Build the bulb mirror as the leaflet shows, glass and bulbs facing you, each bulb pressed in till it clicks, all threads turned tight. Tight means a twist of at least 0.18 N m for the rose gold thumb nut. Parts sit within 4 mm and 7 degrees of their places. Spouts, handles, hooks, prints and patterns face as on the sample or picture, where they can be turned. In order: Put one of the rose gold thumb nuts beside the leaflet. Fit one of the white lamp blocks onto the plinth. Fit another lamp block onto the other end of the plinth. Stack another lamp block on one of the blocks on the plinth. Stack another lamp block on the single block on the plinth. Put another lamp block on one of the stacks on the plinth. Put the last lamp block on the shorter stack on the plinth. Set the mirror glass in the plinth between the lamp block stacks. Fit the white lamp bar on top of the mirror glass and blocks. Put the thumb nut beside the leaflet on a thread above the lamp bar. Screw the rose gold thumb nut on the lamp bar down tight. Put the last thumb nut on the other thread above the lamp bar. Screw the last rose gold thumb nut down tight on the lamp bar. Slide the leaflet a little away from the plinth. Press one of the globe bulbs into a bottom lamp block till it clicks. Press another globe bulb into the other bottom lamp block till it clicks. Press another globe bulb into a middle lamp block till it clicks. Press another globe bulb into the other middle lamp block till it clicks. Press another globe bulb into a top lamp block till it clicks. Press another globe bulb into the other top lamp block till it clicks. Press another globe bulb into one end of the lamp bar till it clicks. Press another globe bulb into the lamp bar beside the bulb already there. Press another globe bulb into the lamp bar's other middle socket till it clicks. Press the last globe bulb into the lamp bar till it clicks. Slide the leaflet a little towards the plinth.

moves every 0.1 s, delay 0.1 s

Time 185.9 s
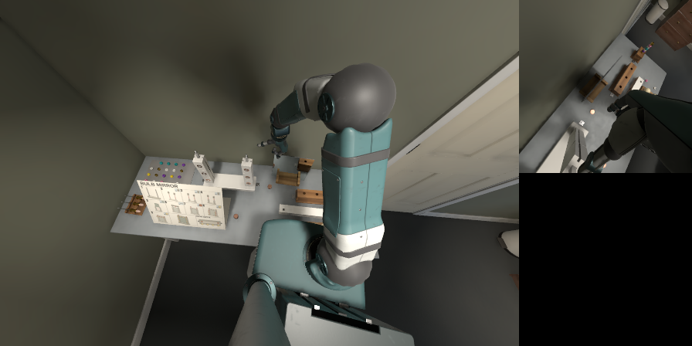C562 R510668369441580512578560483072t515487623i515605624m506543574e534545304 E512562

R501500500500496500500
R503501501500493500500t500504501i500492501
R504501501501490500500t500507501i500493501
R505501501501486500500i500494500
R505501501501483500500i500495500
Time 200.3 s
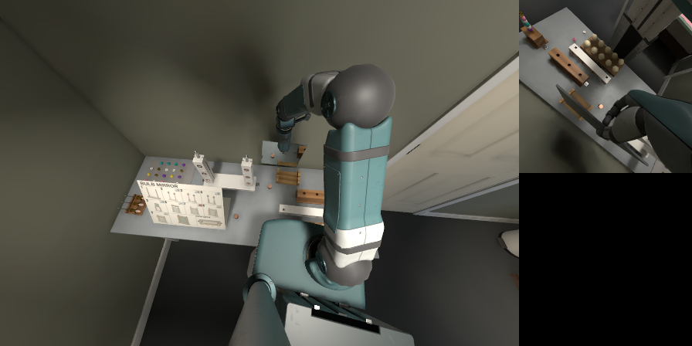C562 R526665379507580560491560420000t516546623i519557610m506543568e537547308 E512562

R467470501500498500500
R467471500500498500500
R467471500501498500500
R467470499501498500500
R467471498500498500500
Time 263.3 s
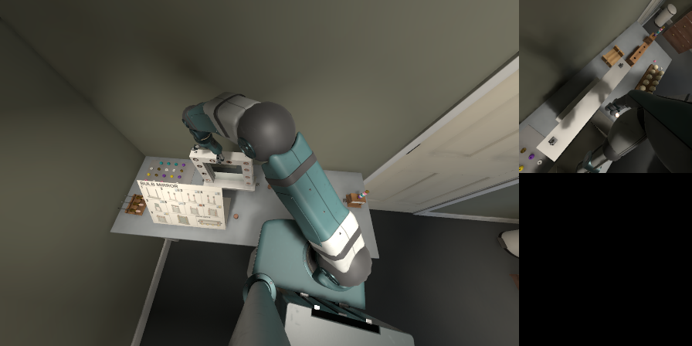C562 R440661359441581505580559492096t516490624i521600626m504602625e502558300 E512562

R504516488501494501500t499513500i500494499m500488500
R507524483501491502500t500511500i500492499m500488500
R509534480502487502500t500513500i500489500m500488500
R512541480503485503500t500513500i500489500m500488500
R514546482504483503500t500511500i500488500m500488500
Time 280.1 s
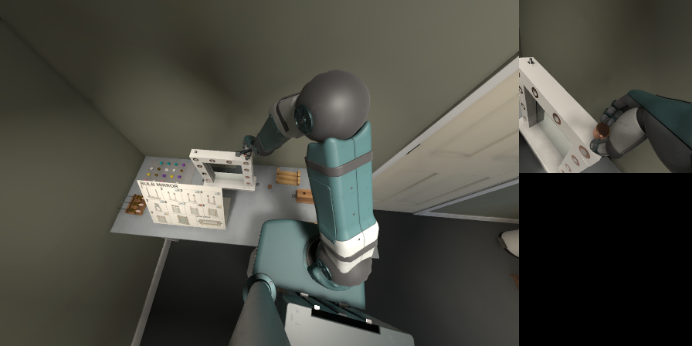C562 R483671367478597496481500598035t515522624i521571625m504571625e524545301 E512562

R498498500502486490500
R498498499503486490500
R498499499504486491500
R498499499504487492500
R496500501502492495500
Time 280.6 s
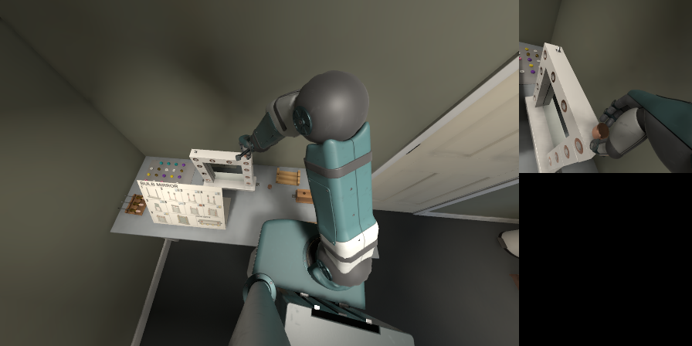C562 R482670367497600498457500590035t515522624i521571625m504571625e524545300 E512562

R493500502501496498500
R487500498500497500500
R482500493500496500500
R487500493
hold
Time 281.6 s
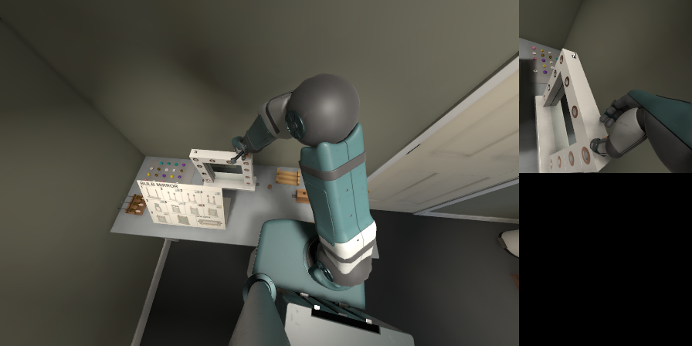C562 R476670365500600500448500586031t515524624i521569625m504569625e521546299 E512562

R509499495500501500500t501500500i500499500m500499500
R516499500500503500500t501507499i500495499m500498500
R521500505500505500500t500502500i500499500m500499500
R524501509500506500500t500507498i500495499m500494498
R524501512500506500500t501511497i500492498m500489497
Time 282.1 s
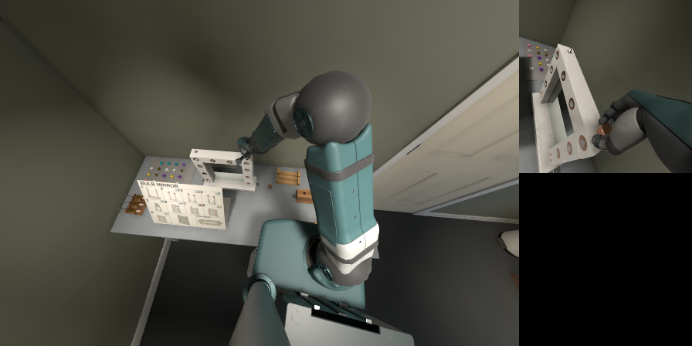C562 R483670365499600500452500588025t516530624i522567626m505571627e524544298 E512562

R515501515t501514496i499485496m500491497
R502501515t501507498i499487497m500497499
R488500507499498499500t500502500i499494499m500499500
R478499498500496500500t501498501i500501500m500501500
R475500491500495500500t504498501i500504501m500502501
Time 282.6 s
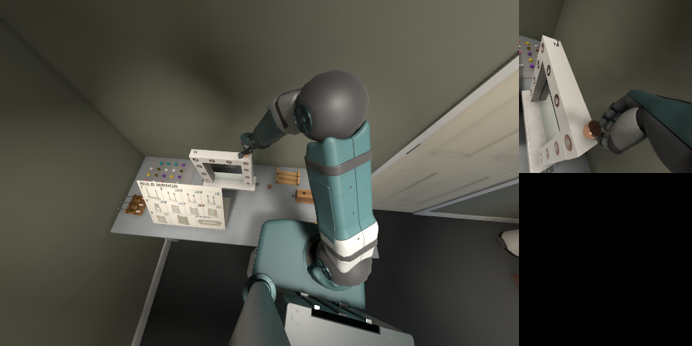C562 R484670370500600499454501589009t508535622i521557624m505561624e524546301 E512562

R477500486500494500500t510494502i500507501m500503501
R484500482t518498503i500506502
R496500484t518506501i500504501
R513500493500502500500t507504500
R525499504500505500500t500502500
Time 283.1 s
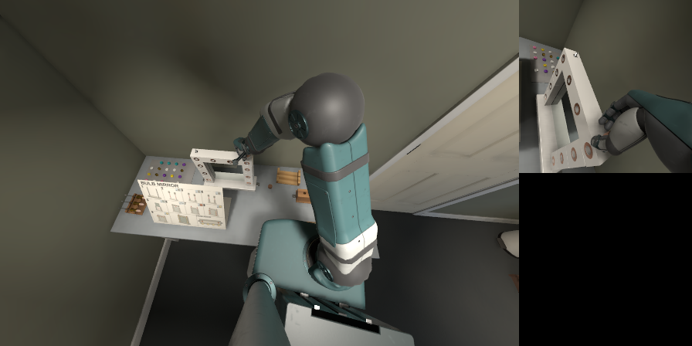C562 R479670363500600500449500586022t517528625i521565625m505565625e523545298 E513562

R526500510500506500500t497501500
R524501513500506500500m499492498
R515501515i499494499m499493498
R501501515i499493499m500498500
R487500508499498500500m500501500
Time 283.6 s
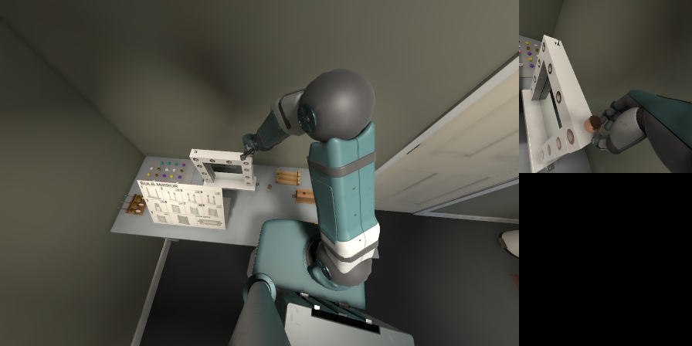C562 R487670370500600500456500590021t516529625i521566625m504564625e525545300 E512562

R478500498500496500500i500499500
R477500490500494500500i500501500m500501500
R478500485500495500500t509506499
R487500484500497500500t512510499
R500500485t508510498
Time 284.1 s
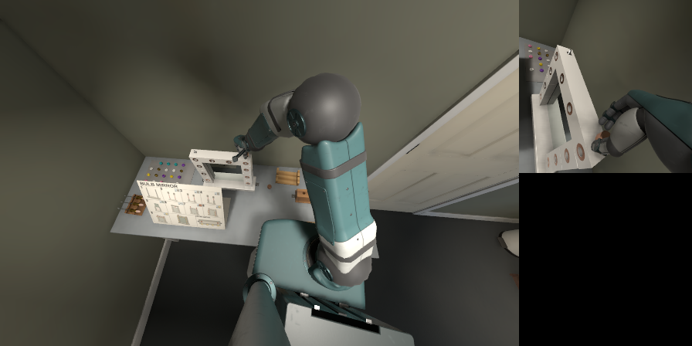C562 R477670366500600500449500586024t514526625i521564625m504565625e521546300 E512562

R515499493500502500500t501502500
R522499502500504501500t498499500
R524501509500506500500
R524501513500506500500m499491497
R515501515m500493498
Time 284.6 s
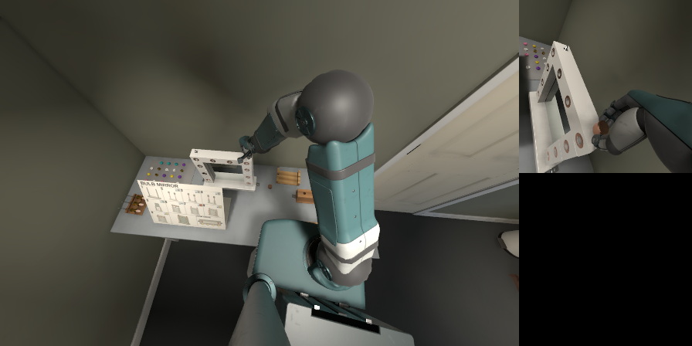C562 R485670366500600500454500589025t516529624i522570626m504567626e525544298 E512562

R502500515i500493499m500498500
R487500508500498500500m500501500
R478500498500496500500i500499500m500502501
R477500490500495500500t502502500i500501500
R479500486500495500500t509506500
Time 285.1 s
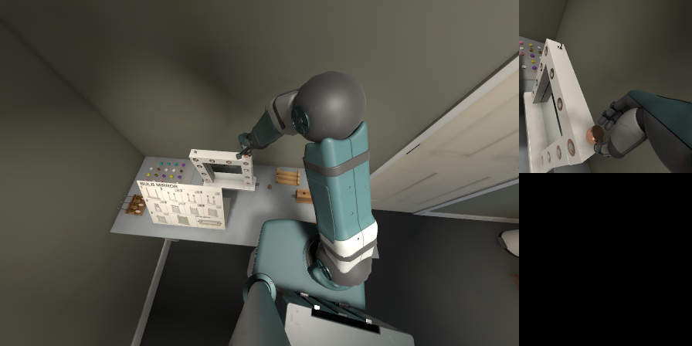C562 R481670369500600500453500588028t506521624i521564625m504565625e523546301 E512562

R487500485500496500500t511511500
R501500486500499500500t507511499
R515499493500502500500t501503500
R522499501500504500500t498499500
R524501509499506500500
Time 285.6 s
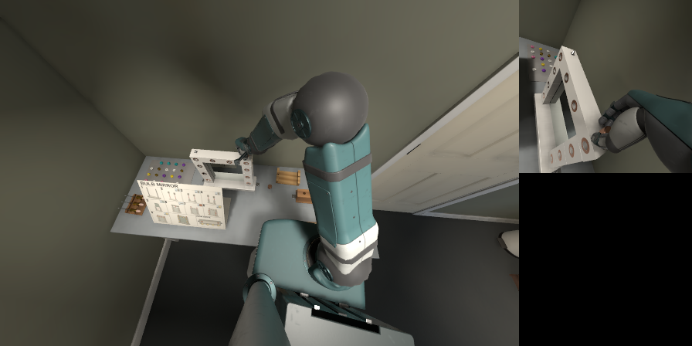C562 R481670364500600500450500587022t517531624i521565625m504571627e523544298 E512562

R523501513499506500500m500491497
R515501515500504500500i499494499m500492497
R502501515i499493499m500498499
R487500508500498500500m500501500
R479500498500496499500i499500500m500502501
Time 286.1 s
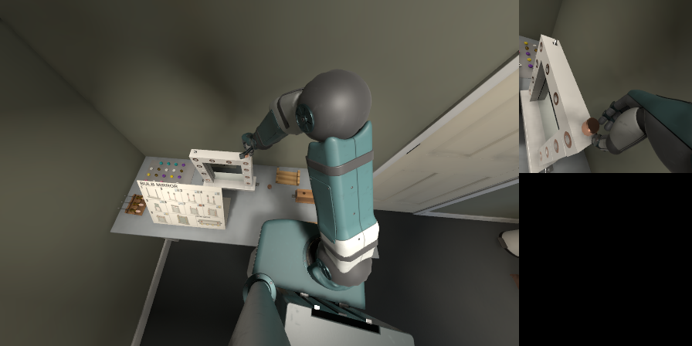C562 R485670371500600500456500590020t515529624i521564625m504563624e524545301 E512562

R477500490500494500500i500501500
R478500486500495500500t509506499
R487499485500497500500t511511499
R501500485t507510498
R515500492500502501500t501502500
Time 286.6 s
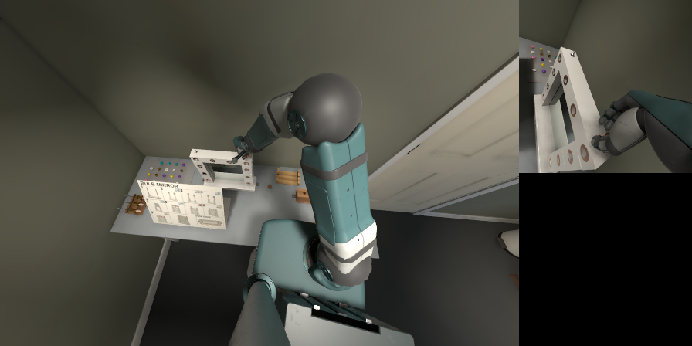C562 R478670365500600499449501586021t516529624i521565625m504565625e522545299 E512562

R521499501500504501500t498499500
R516501503500503500500
Rm500491497
Rm500490497
R505501498i499496499m500489496
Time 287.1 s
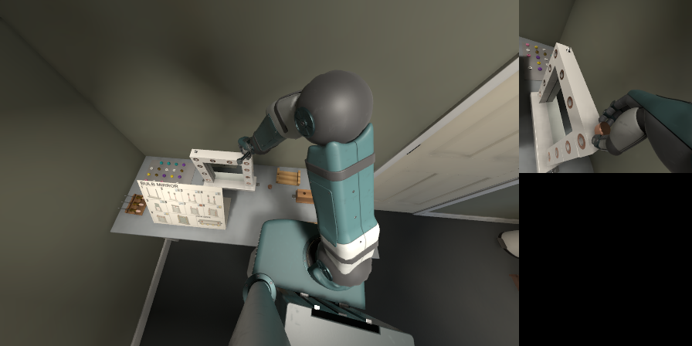C562 R483670365500600501452499588026t516529624i522568626m504572627e524544298 E512562

Ri499495499m500487496
R505501498i499494499m501487496
R512501503499503500500i499493499m501486496
R518501509499505500500i498492498m501486495
R513501513i498490498
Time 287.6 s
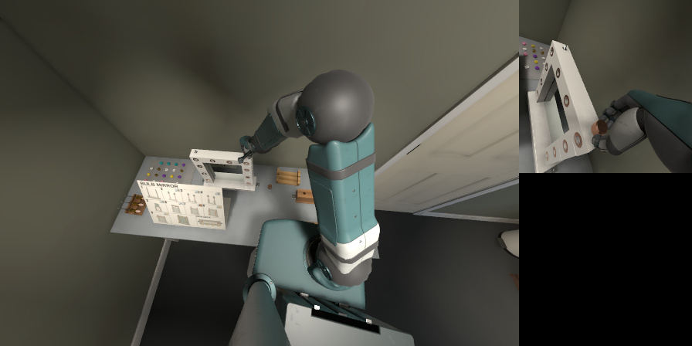C562 R485670366499600500454499589022t515529624i522570626m504563625e525544298 E512562

R502500514i499489498m500501500
R489500508500498500500m500507503
R480500499500496500500i501502500m500508503
R477500491500495500500i501505501
R477500487500495500500t508505500
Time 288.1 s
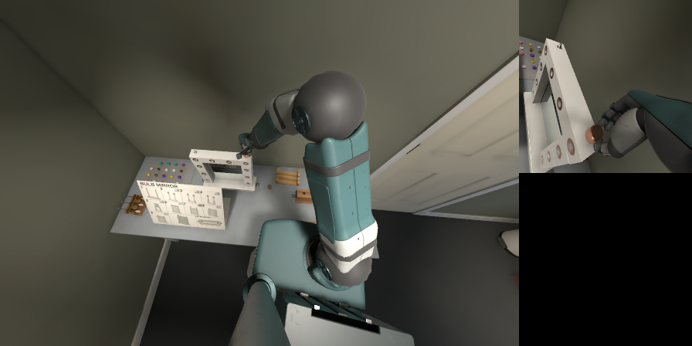C562 R481670369500600499453500588025t507522624i521561624m504563625e523546301 E512562

R486500485500496500500t510510500
R500500485t507511499i500501500
R514500491500502500500t501503500
R521499501500504501500t499500500
R524501509500506500500t498498500
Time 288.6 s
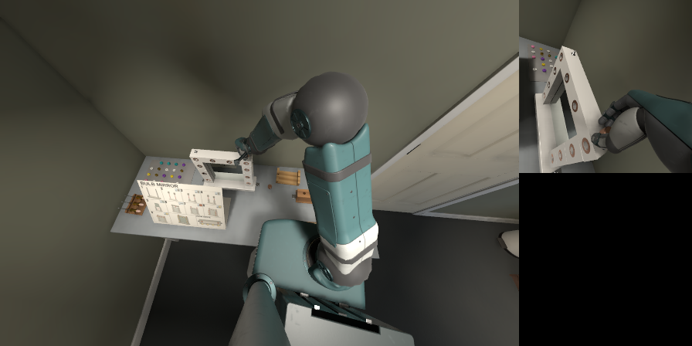C562 R482670364500600500451500587023t517531624i521564625m505572627e523544298 E512562

R524501513499506500500t498498500m499491498
R516501515499504500500m500492498
R503500515i499493499m500498499
R488500509500498500500m500501500
R479500499500496500500i500499500
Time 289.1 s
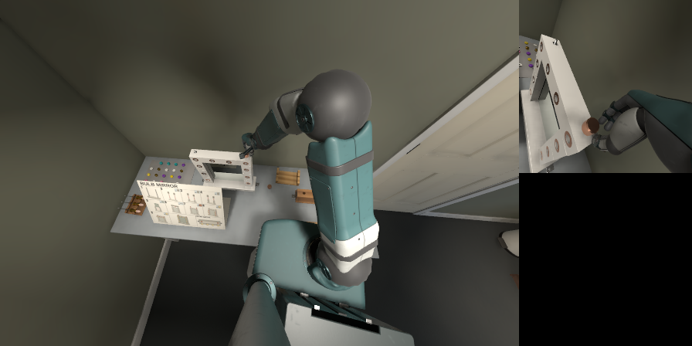C562 R485670371500600499455501589022t513527624i521564625m504563625e524546301 E512562

R477500491500495500500i500501500
R478500486501494500500t509506500
R486500485t511511499
R500500485t508512499
R514500492500502500500t502503499
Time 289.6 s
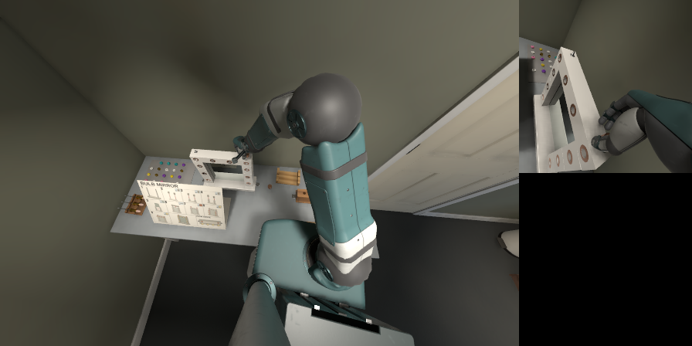C562 R478670365500600500449500586021t516529624i521565625m504565625e522545299 E512562

R522499501500504500500t499499500
R524500508499506500500t497497500
R523501512499506500500m500491498
R515501515500504500500i499494499m500492498
R504500516i499492498m500498499
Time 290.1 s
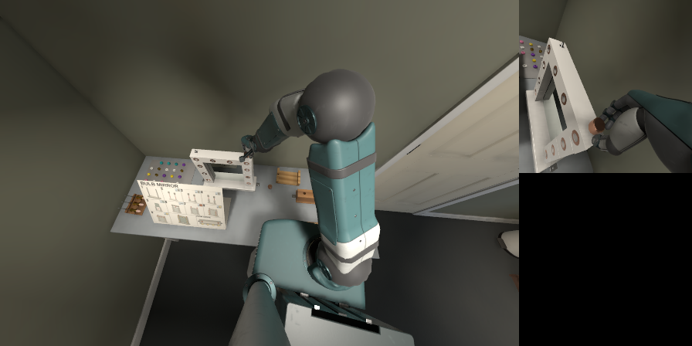C562 R487670369500600500456500590022t515529624i522567626m504564625e525545300 E512562

R489500509500498500500m500501500
R479500499500496500500i500499500
R477500490500495500500i500501500
R478500486500495500500t509506500
R486500485500496500500t511511500i500501500
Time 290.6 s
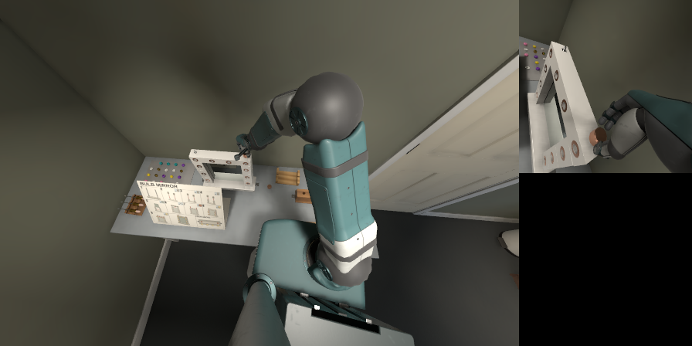C562 R479670368500600500451500587029t508520625i521564625m504565625e522546301 E512562

R499500485t508511499
R514500491500502500500t501503500
R522499501500505501500t499499500
R524501509500506500500t497498500
R524501513500506500500m500491497
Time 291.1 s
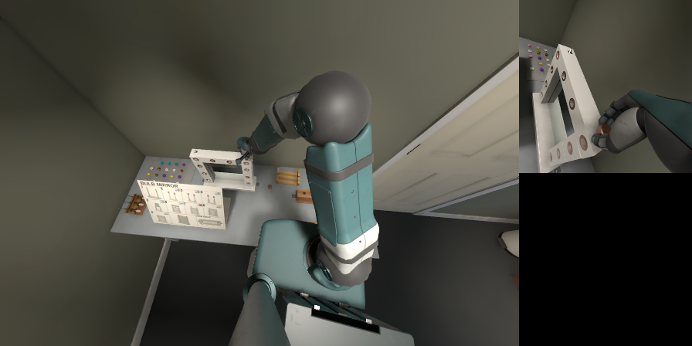C562 R483670365499600500452500588024t517530624i522567625m504572627e524544298 E512562

R515500514t499499500m500492497
R503500515i499493499m500498499
R489500509500498499500m500501501
R479500500500496499500i500499500
R477500491500495500500
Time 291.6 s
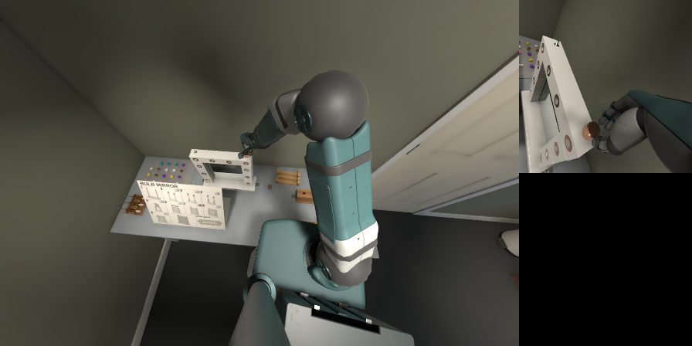C562 R484670371500600500454500589023t510526624i521564625m504564625e524546301 E512562

R478500486500495500500t508506500i500501500
R486500485t511511499
R499500485t508511499
R514500491500502501500t502503500
R522499501500504500500t499499500
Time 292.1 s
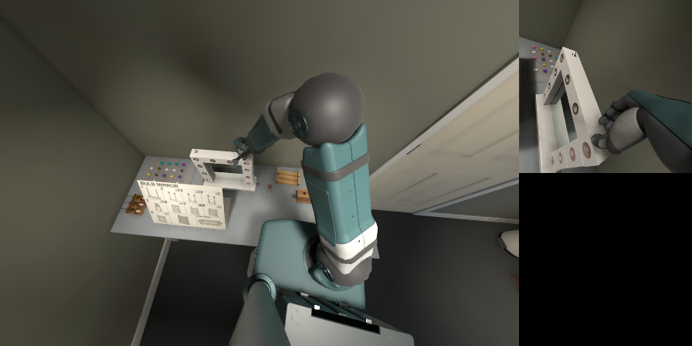C562 R479670363500600500449500586020t518531624i521565625m504566626e522545298 E512562

R524501509500505500500t497498500
R524501512500506500500m500491497
R516500515i499495499m500492497
R504499516i499492499m500497499
R488500509500498500500m500501500
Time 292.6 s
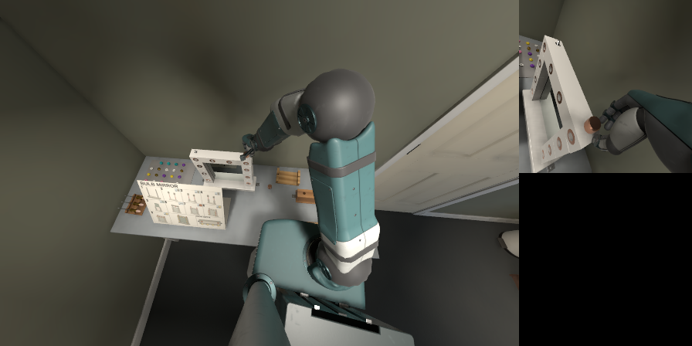C562 R486670370500600500456500590020t515529624i521565625m504563624e524545301 E512562

R479501500500496500500i500499500
R485500496t502501500i500501500
R493500497t509505500
R496500499500500500500t514507500
Rt516508500
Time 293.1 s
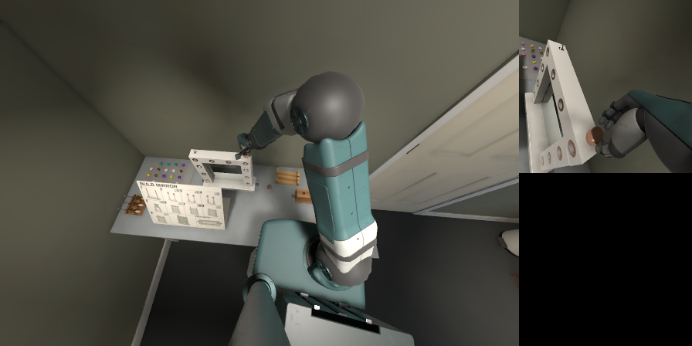C562 R481670370500600500452500588026t504523624i521565625m504565625e522546301 E512562

R496500500t518509500
R496500500t520511499
R490500495500499500500t521513498
R482500490500497500500t522515497
R486500488501497500500t516518496
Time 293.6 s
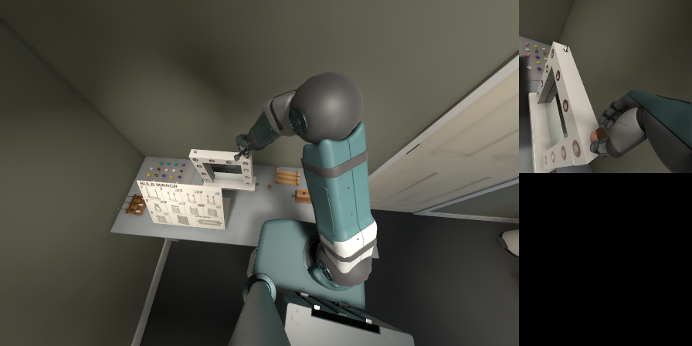C562 R479670368500600499451501587026t519524625i521565625m504565625e522546301 E512562

R501501485500499500500t500504499
R515499490500502501500t490496502
R522499500500504500500t489493502
R524501509499506500500t492494501
R526501513499506500500m499491498
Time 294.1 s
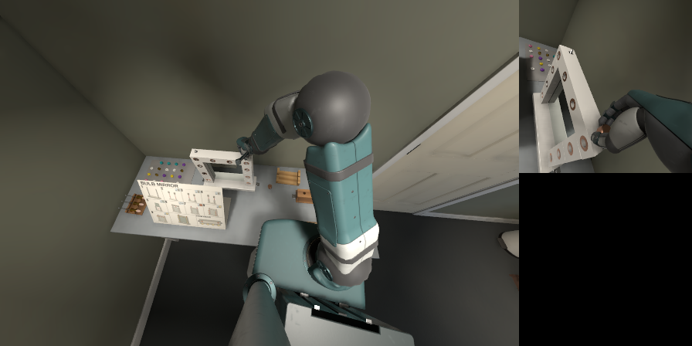C562 R484670365500600500453500588025t517530624i522568626m505571627e525544299 E512562

R518500515500504500500m499491498
R505500515i499493499m500497500
R489500509500499500500
R479500500500496500500i500499500m500501501
R477500492500495500500m500501500
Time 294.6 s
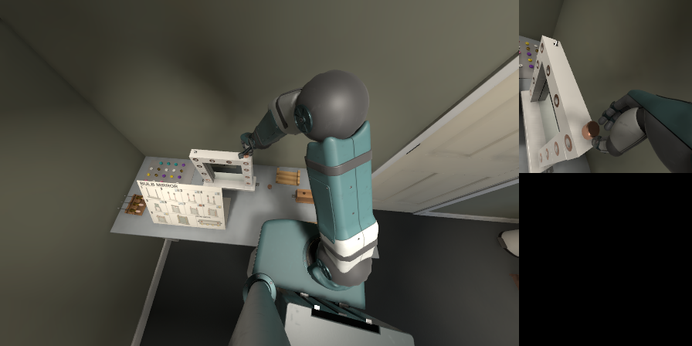C562 R484670370500600500455500589024t511525624i521564625m504564625e524546301 E512562

R477500487500494500500t507506500
R485500485t510511500
R497500485t507512499
R513500491500502500500t502504500
R522499500500504500500t499500500
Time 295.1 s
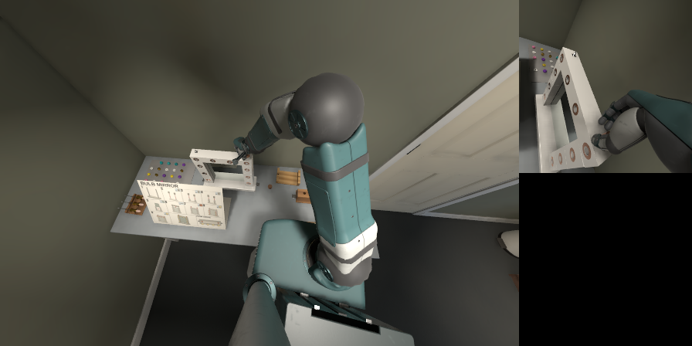C562 R479670364500600500449500586019t517531624i521564625m504565625e522545298 E512562

R524500508500505500500t498498500
R525501512500506500500m499491497
R518500515499505500500m500491497
R506500516i498493498m500497499
R490500510500499500500i499495498m500501500
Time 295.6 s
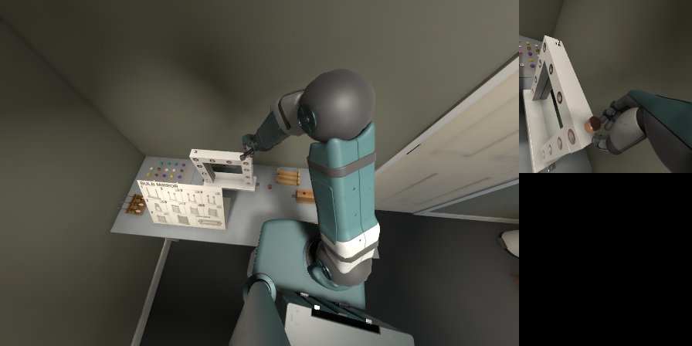C562 R487670369500600499456500590020t515529624i521566626m504563624e525545300 E512562

R479500500500496500500i500499500m500502501
R477500491500494500500i500501501
R477500486501494500500t509504501
R485500485501496500500t514509500
R496500485t512512499
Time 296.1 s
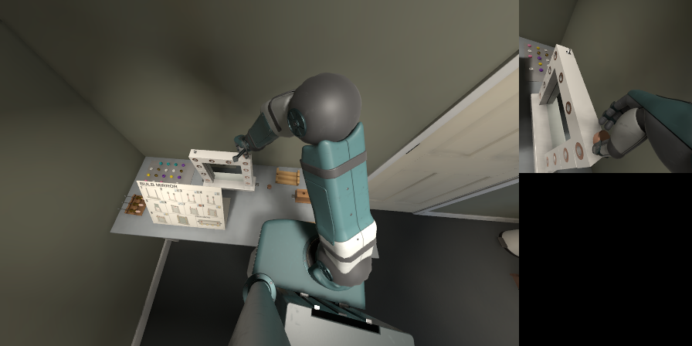C562 R478670366500600500449500586024t514526625i521565626m504565625e522545300 E512562

R512500491500502500500t503504499
R522499500500504501500t498500500
R524500508500506500500
R525501512499506500500t497498500m499491497
R517500515499504500500t499499500m500491497
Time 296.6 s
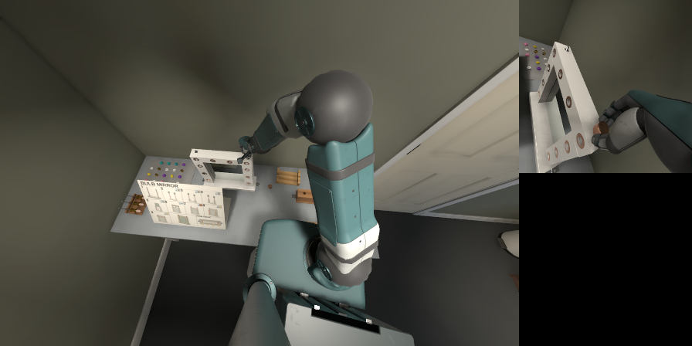C562 R485670366500600500454500589025t516530624i522571627m504569627e525544298 E512562

R506500516i499493498m500497499
R492500505500499500500i500495498m500501500
R484500491500496500500i500499500m500502501
R488499488
R495499494500498500500
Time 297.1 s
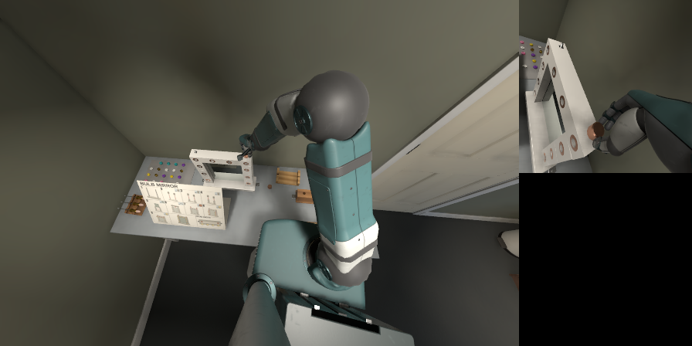C562 R483670368500600499453501588024t512526625i521565625m504565625e524545300 E512562

Rt503503500i500499500
Rt503503500
Rt503501499i500502499m500503500
Rt503496499i501507499m500507500
Rt502495499i501508499
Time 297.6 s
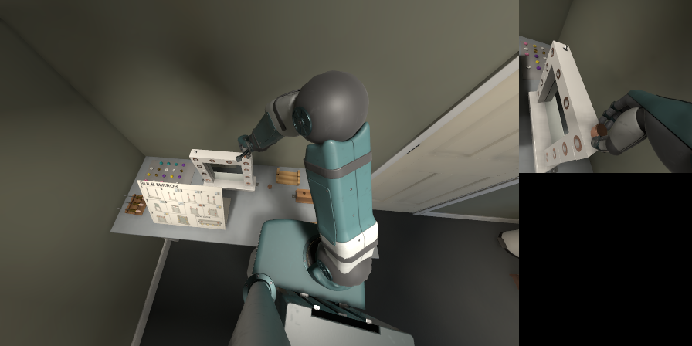C562 R482670367500600499452501588025t515526625i521566625m504566625e523545300 E512562

Rt501495500i500505500
Rt499498500i500501500
hold
hold
R500501500502495498500t499500500
R499502499504490494500
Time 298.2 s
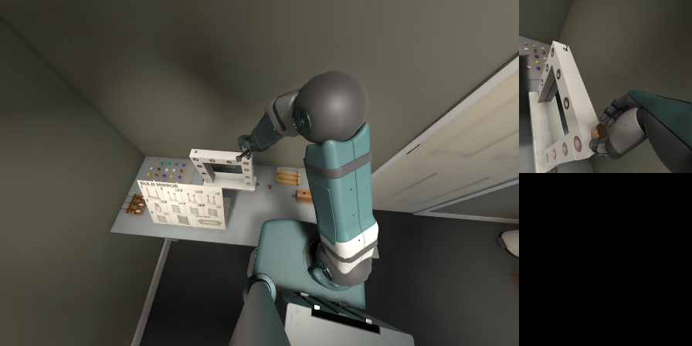C562 R482670367500600499452501588035t516522624i521572625m504572626e523545300 E512562

R499502498505487492500
R498502498506486492500
R499502498506486493500
R499502499506487493500
R499501499504491495500
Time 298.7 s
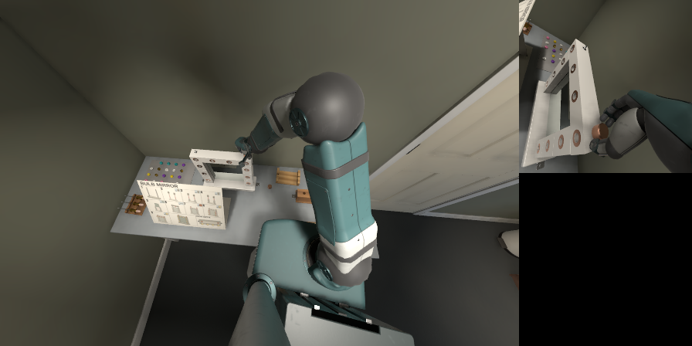C562 R482671367512599510434500575036t515522624i521572625m504572626e522545300 E512562

hold
hold
R501500500t500503500i500498500m500496499
R501500500501500500500t500504500i500496500m500494499
Rt500504500m500495500
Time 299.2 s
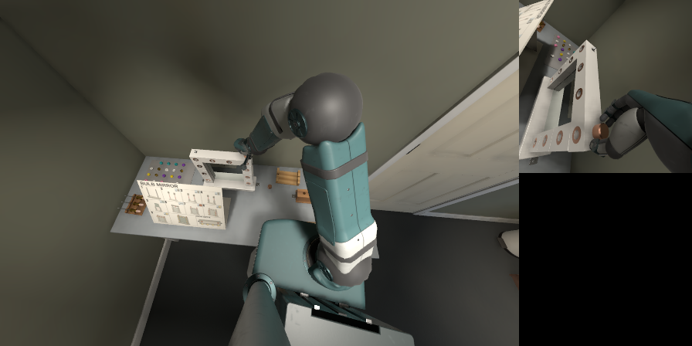C562 R482671367515598515428501570035t515522624i521572625m504571625e522545300 E512562

R500500500t500504500i500496500m500496500
Rt500503500i500496500m500496500
Rt500503500m500495500
Rt500498500i500496500m500496500
Ri500496500m500501500
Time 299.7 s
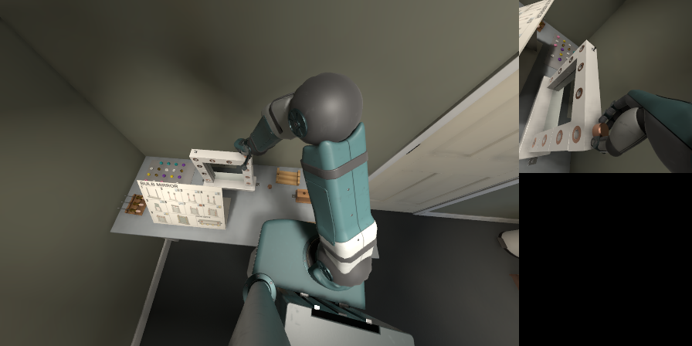C562 R482671367515598516428500569024t516526624i521566625m504564625e522545300 E512562

Rm500501500
Rt500506499m500498499
R501500500499501501500t501518496i499491497m500493498
R501500500497506503500t501519495i499490496
R501500501495511506500t501519495i499489496m501493498
R501500502494513507500t502521493i499487495m501492497
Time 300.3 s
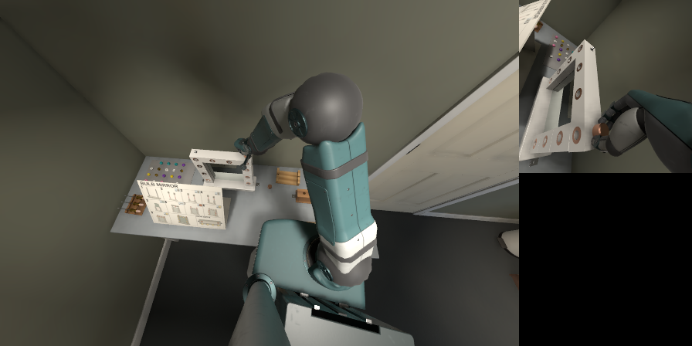C562 R482671367514598513431500572020t515528624i521563625m504562625e522545300 E512562

R502499502494514508500i499488496
R502499502494514508500t504523492i499486495m500491496
R502500502495514508500t505526491i499484494m500489496
R503500502496514509500t506529489i499483494m500488496
R503499501496514509500t506531488i499483493
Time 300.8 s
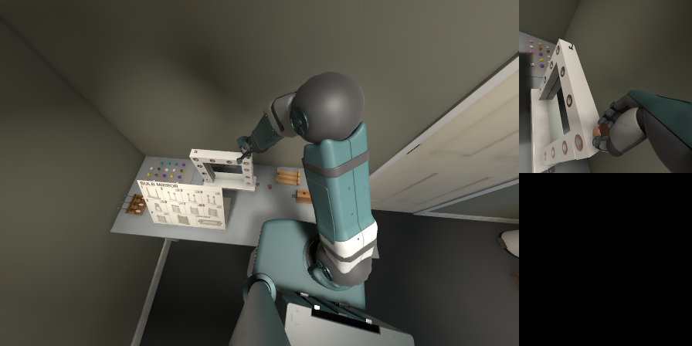C562 R482671367501600501451500587019t513528624i521561624m504562624e523546300 E512562

R503500501496514509500
R503500501497513509500t507531488
R503500501498509506500
hold
hold
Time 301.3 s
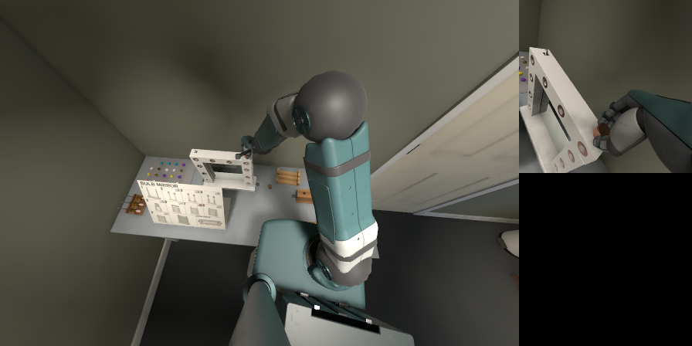C562 R483671367486599496471499596018t513528624i522561625m504562625e524546301 E512562

Rt506524492i499487495m501491497
Rt502508498i499496499m500497499
Rt500499500i500501500m500501500
Rt500497500i500503500m500503500
Rt500496500i500505500m500505500
Rt501494500i499509500m500509500
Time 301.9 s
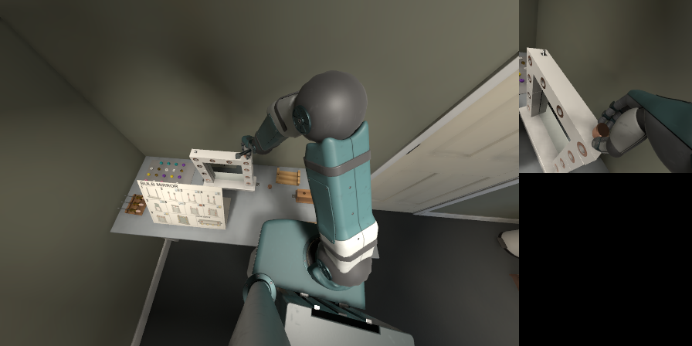C562 R483671367486599496472500596024t513525624i522563625m504564625e524546301 E512562

Rt501494500i499509500m500507500
Rt501498500i499505500
Rt501500500
hold
R500500500500499499500
R499499499501494496500
